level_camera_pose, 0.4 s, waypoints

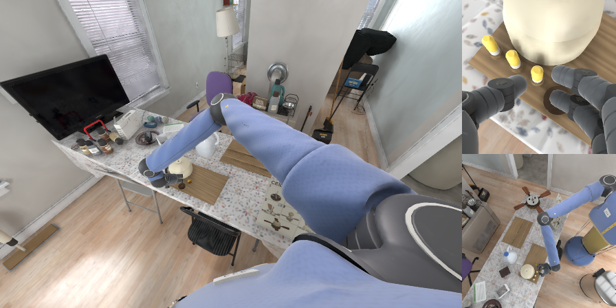R -373 853 596, -9 80 59, 99 3 10, 26, tips 0 -25 177, 15 23 178, -15 24 178. Base. Head -23 46. Camera 1699, 0 72 69, 100 0 0
R407713399491580559599503510026t500500500i500500500m500500500 B500500500 E500500

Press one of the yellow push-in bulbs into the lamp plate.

R406716399493580559599500512026i500499500 E501500
